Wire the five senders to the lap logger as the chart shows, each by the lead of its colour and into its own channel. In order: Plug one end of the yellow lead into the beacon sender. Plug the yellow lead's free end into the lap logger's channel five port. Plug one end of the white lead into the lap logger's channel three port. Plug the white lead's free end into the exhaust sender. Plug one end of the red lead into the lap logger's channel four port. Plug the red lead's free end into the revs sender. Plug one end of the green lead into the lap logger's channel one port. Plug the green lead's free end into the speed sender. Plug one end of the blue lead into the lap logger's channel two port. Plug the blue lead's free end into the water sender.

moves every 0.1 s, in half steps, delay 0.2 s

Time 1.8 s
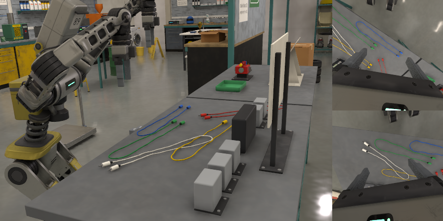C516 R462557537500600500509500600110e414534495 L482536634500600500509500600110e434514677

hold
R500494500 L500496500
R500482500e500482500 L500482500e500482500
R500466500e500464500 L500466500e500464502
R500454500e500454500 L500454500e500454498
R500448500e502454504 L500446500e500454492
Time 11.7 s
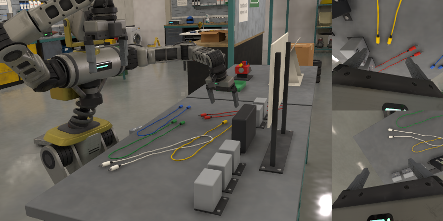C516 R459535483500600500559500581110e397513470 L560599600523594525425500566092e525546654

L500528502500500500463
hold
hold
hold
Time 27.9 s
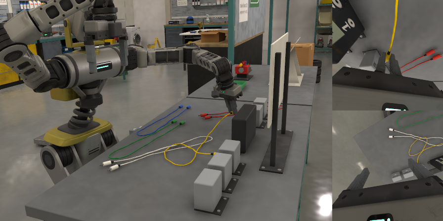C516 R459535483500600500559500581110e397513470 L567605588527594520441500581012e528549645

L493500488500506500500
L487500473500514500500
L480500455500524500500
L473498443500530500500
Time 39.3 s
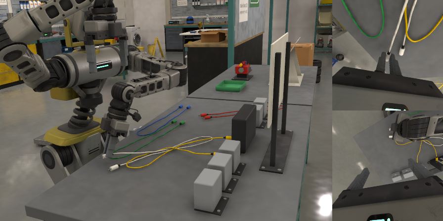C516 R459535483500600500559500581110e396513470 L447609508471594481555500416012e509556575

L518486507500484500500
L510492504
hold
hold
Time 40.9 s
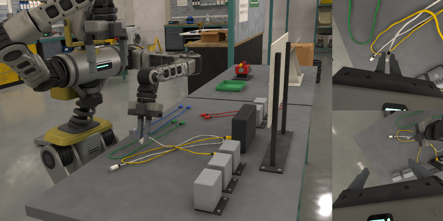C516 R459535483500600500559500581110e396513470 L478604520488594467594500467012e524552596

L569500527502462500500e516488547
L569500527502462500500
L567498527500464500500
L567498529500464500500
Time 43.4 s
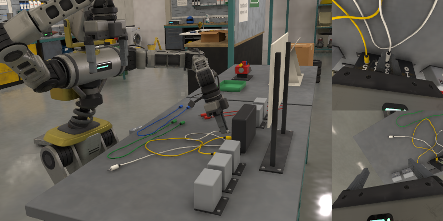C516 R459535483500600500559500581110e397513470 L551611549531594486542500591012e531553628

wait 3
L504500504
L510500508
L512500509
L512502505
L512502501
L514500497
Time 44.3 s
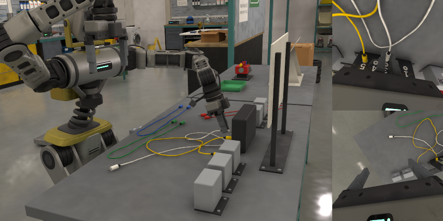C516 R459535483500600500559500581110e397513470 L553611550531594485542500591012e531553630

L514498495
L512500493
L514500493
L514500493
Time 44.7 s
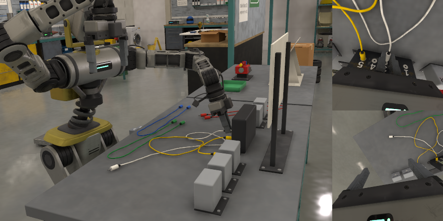C516 R459535483500600500559500581110e397513470 L556611550531594486542500591012e531553629

L516500493
L518500491
L518500491
L520500491
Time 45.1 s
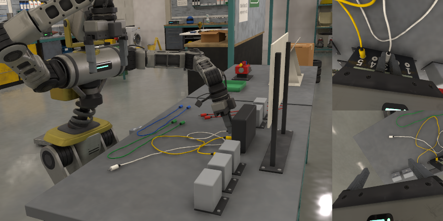C516 R459535483500600500559500581110e397513470 L558611548530594486542500591012e531553627

L516500493
hold
hold
L508500496
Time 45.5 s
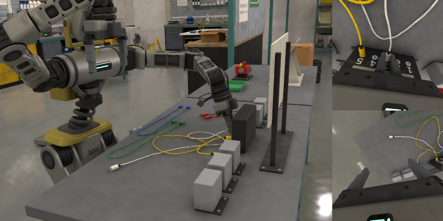C516 R459535483500600500559500581110e397513470 L560611548529595487542500591012e531553626

L502500500e500494508
L498500500e500494508
L496500502e500498506
Le500502504
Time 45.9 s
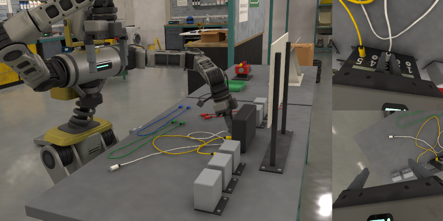C516 R460535483500600500559500581110e396513470 L560611548531594486542500591012e531552626

hold
hold
R500510504498506498497 L496500502500500500514
R498522508498514498490e486504501 L496500502500500500512
R496538510496522496500e476502501
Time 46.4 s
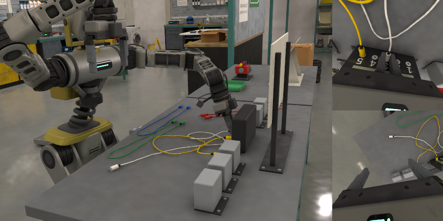C516 R460535483500600500559500581110e396513470 L560611548531594485542500591012e531553627

R497548512496528494492e472500501 L498494500
R497554512494532494500e474504497 L492480504e502484502
R495558514494532494493e480510495 L484468507
R495560516494534496500 L469458515
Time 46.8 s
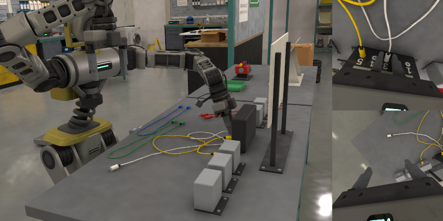C516 R459544485503600497573500569092e391514470 L559610548531594485542500591024e531552628

R495560514492534496492 L453456522502500502505
R495558514492534496500 L433466531
R495558514492534496492 L416482538
R495558514492534496500 L424492537
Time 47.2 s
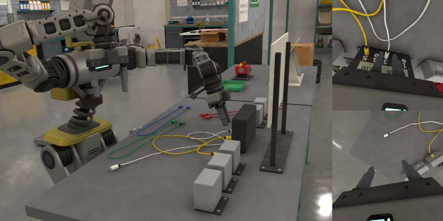C516 R458556488505599491586501551077e389516469 L552602551531594485542500591028e531549631

R495560514492534496493 L445494528
R493560514492534498500 L471498513e500492510
R493558514492534500492 L490500504500500500505
R495558516492534500500e528496501
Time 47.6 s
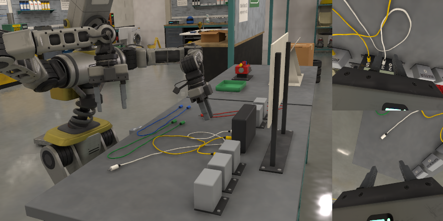C516 R457571491504598482597500524062e391518468 L536599559531594486542500591029e530547638

R493558516492534498493 L500502500500500500497
R493558516492534500500
R493558514492534500492 L500500500
R491558514490534502500
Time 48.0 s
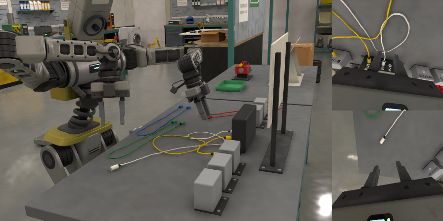C516 R455583494500597476600500498047e398518468 L536599559531594485542500591031e530547638

R491558516492534502494
R493560516492532502500e552512506
R493560512494528502500e548514508
R496552510496520502500
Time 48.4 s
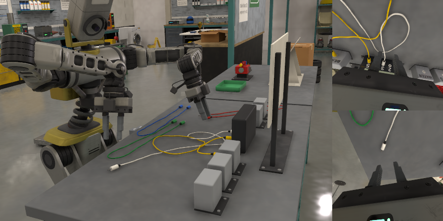C516 R454596498491595470596500473033e409521469 L536599559531594485542500591031e530547638

R498540506498512500500
R498522502
R498508500500500500503
hold
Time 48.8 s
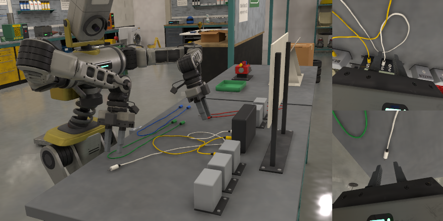C516 R453606499486594469592500461033e415524470 L536599559531594485542500591031e530547638

R502500500500500500495
hold
hold
hold
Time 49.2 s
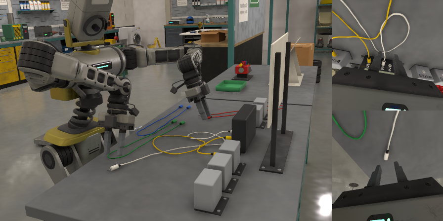C516 R453607499486594469592500460031e416524470 L536599559531594485542500591031e530547638

R498522502
R498546504500498500500
R498554502e516542495
R500548500e510548492
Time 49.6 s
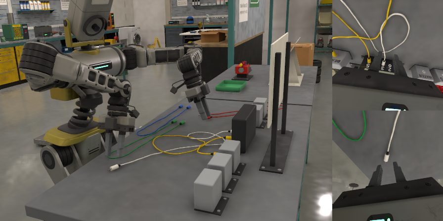C516 R453612500486594469592500461031e417527469 L536599559531594485542500591031e530547638

R500532500e504534494
hold
R500502500
R500500500500500500469
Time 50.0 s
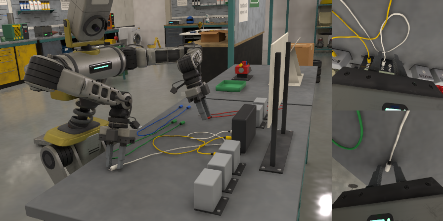C516 R453619500486594469592500461031e419534468 L536599559531594485542500591031e530547638

hold
hold
hold
hold
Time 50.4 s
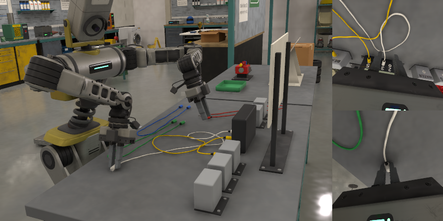C516 R453619500486594469592500461012e419534468 L536599559531594485542500591031e530547638

hold
R500486500500494500500
R502472500500490500500
R504458496500484500500
R508450492500476500500
R517454487500472500500
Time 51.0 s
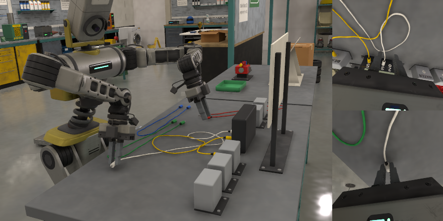C516 R453614500489594468595500468012e417531468 L536599559531594485542500591031e530547638

R521464481500474500500
R521476481500478500500
R517484487500484500500
R508494492
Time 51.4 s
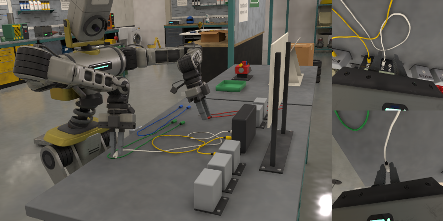C516 R457606496495594466599500485012e413527468 L536599559531594485542500591031e530547638

hold
hold
hold
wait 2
R500500502
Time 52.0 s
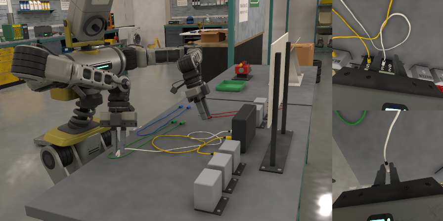C516 R458605495496594466599500490012e411527467 L536599559531594485542500591031e530547638

hold
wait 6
R508500490500492500500 L502500506500506500500
R521498481500484500500 L501500512500514500500
R533498469500476500500e494496500 L503502520500524500500
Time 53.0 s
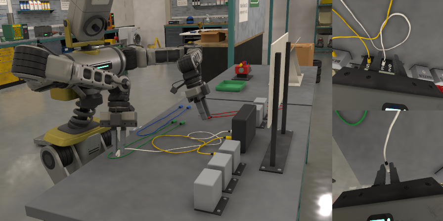C516 R458605495496594466599500490012e412527468 L536599559531594485542500591031e530547638

R546498460500468500500e492496498 L505502524500532500500
R552498452500464500500e494502498 L505502528500536500500
R552498452500464500500 L505502530500536500500
R552498452498462498500 L505502530500536500500
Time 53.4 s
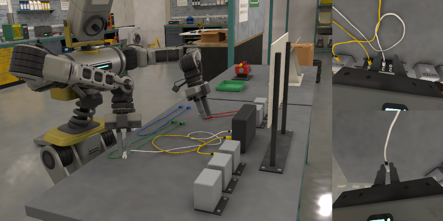C516 R467604488503594466599500511012e410526467 L536599563528594479560500580031e528547648

R554496452498462498500 L507502528500534500500
R554498452500462500500 L505502528500534500500
R552498452500462500500 L505502530500536500500
R552496454500462498500e504504500 L505502530500536500500
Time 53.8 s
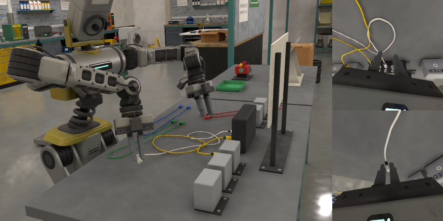C516 R478604477513594468593500538012e409529466 L538600570521594473579500562031e524548658

R552498454500462498500e510502502 L505502530502536500500
R554498454500460500500 L505502530502536500500
R552498454500462500500 L505502530500536500500
R552496454498462498500 L505502530500536500500
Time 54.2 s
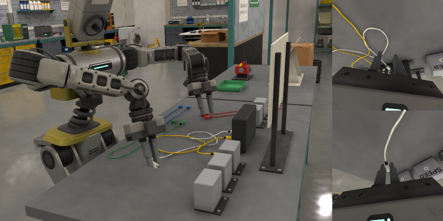C516 R488603468521594473580500560012e411529466 L538600576514594469591500541031e520548664

R550500454498462500500 L503502532500536500500
R548514460500464500500 L503502532500536500500
R543528468500466500500 L505502532500536500500
R533534479498474498500 L505502530500536500500
